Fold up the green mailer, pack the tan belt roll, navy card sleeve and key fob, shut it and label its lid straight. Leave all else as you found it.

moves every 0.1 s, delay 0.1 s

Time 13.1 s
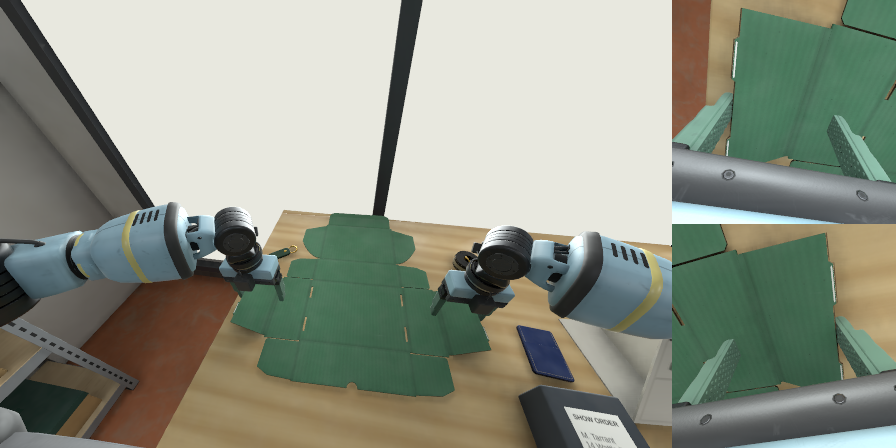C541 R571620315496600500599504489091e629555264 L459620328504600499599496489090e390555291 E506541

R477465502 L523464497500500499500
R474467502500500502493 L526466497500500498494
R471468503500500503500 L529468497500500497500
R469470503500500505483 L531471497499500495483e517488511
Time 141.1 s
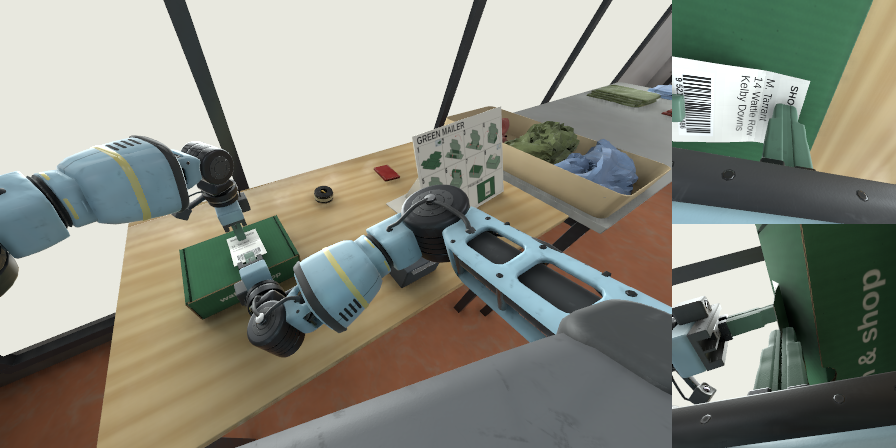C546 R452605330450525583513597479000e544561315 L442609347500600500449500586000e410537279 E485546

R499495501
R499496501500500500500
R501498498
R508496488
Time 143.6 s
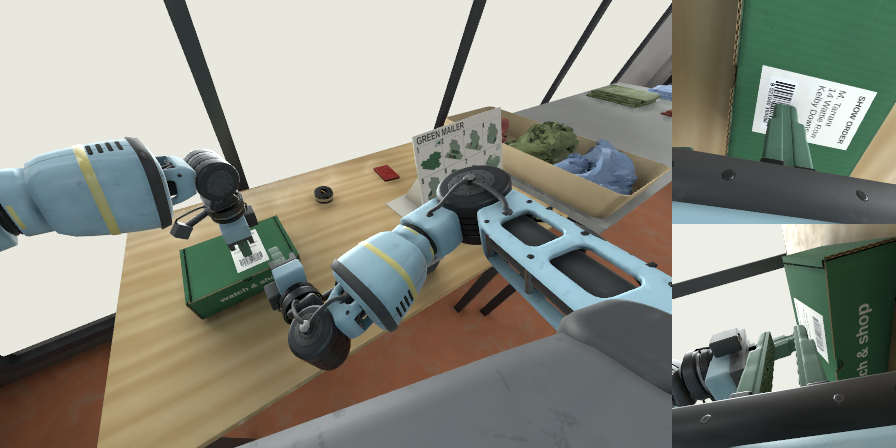C546 R470596324450524583512597479020e557555319 L451606332500600500449500586000e403531274 E485546

L501511499
L501506500
R501500500
hold
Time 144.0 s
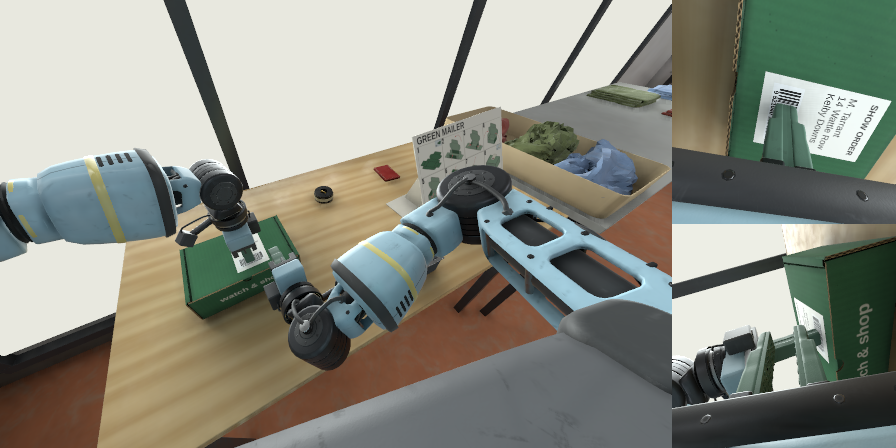C546 R470596324450524583512597479020e557555319 L451610331500600500449500586000e403533275 E485546

hold
R507497504500500500513 L500485500
R514494509500500500526 L498467498500500500520
R517491510 L491459494e489476489
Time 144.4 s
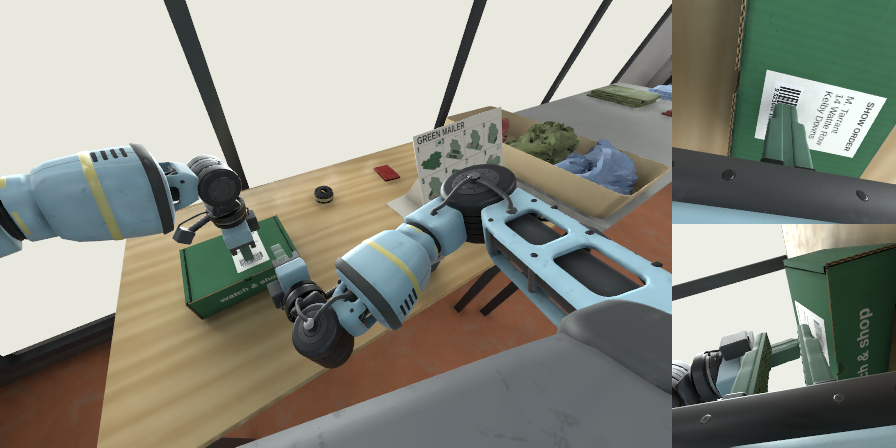C546 R473595325450524583512597479034e559555319 L451605331500600500449500586000e403532274 E485546

R517492509500500500518 L483463489500500500540e484478485
R516492509 L476468485e479482481
R515493510 L473471483500500500532e477486479
R509497506 L472474481499500500500e477487476
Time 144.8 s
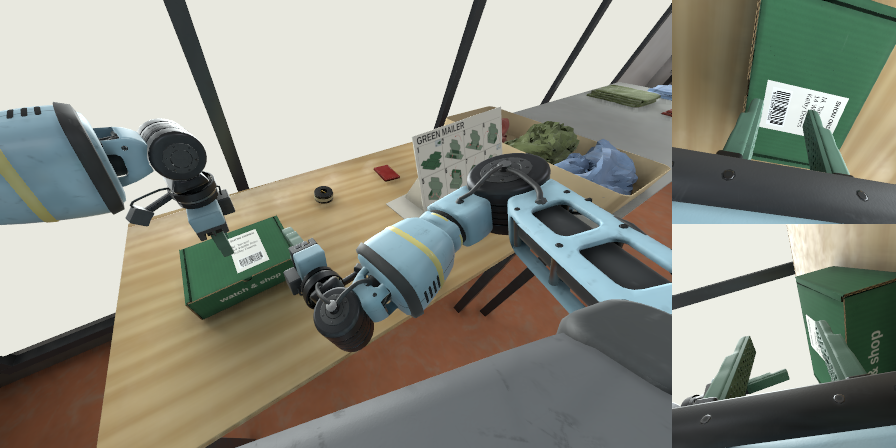C546 R480591329450525583513597479059e570550320 L442589325500600500449500586054e393522265 E485546

R503497502 L475474483
L484486489
L494495496
hold
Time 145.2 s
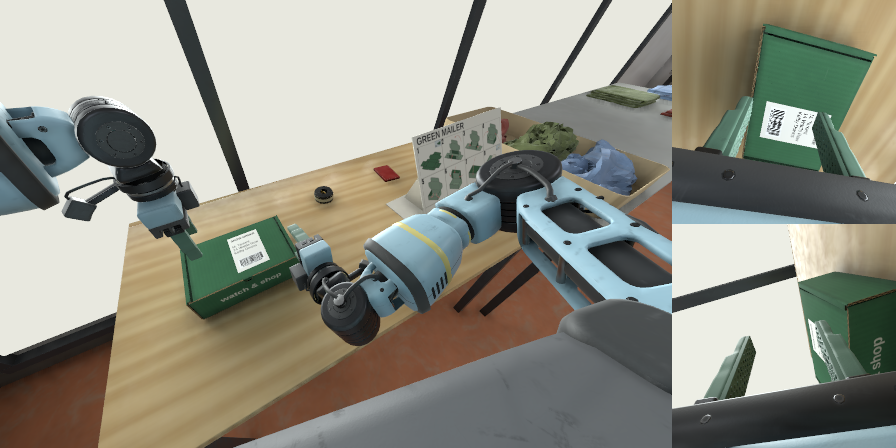C546 R481591330450524583512597479059e571550320 L434582320500600500449500586059e388519259 E485546

hold
hold
hold
hold
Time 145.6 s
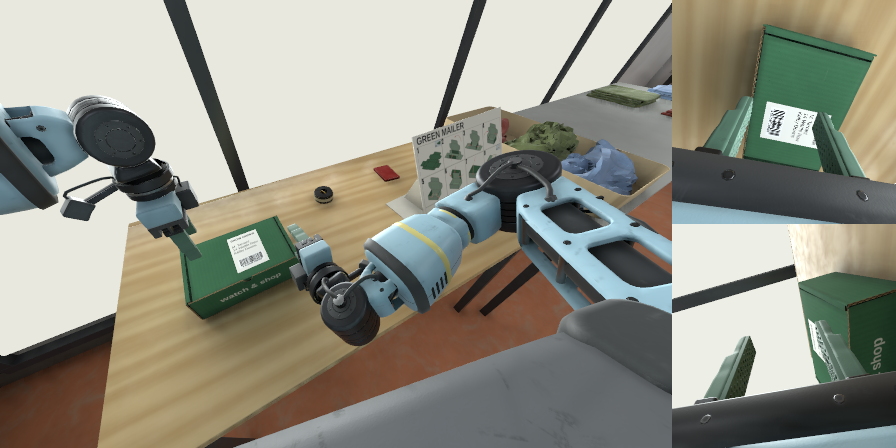C546 R481591330450524583512597479059e571550320 L434582320500600500449500586059e387519259 E485546

hold
hold
hold
hold
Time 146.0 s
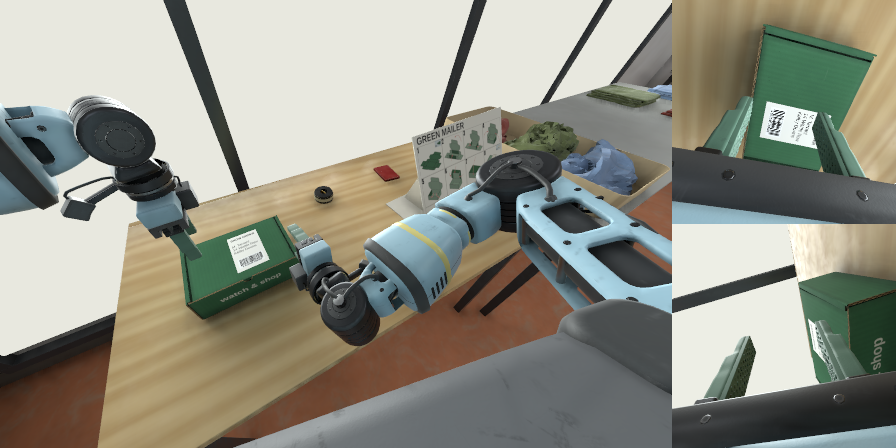C546 R481591330450524583512597479059e571550320 L434582320500600500449500586059e387519259 E485546

hold
hold
hold
hold
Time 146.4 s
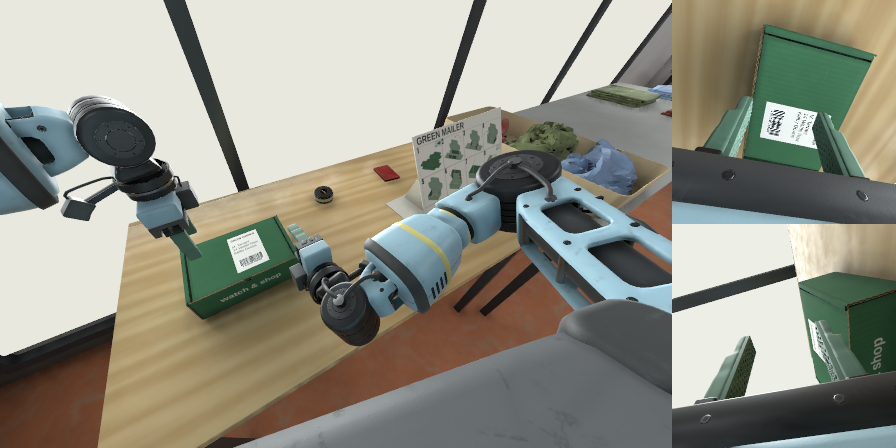C546 R481591330450524583512597479059e571550320 L434582320500600500449500586059e387519259 E485546

done
